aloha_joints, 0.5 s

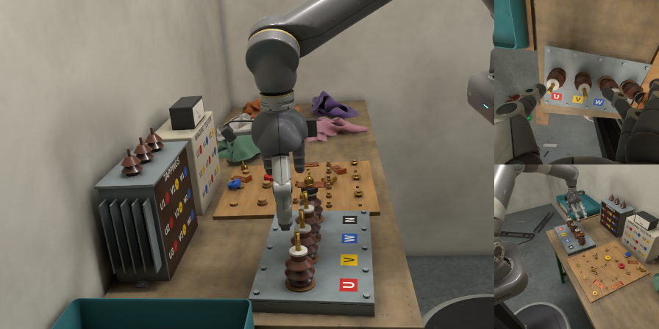R joints -57 54 -37 70 10 77 85, 612 399 174, 1 -1 -100, 3 -100 1, 105, tips 0 -70 176, 30 124 157, 0 59 178, -30 124 157. Torso joints 797. Camera 546 1253 573, 14 -93 -35, -99 -11 -10
[-0.990, 0.948, -0.647, 1.224, 0.176, 1.348, 1.479, 0.69, 0.000, -0.070, 0.176, 0.030, 0.124, 0.157, 0.000, 0.059, 0.178, -0.030, 0.124, 0.157, 0.797]

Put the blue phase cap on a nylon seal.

[-0.865, 0.840, -0.496, 1.356, 0.089, 1.168, 0.891, 0.46, 0.000, -0.054, 0.176, 0.030, 0.125, 0.157, 0.000, 0.037, 0.178, -0.030, 0.124, 0.157, 0.797]
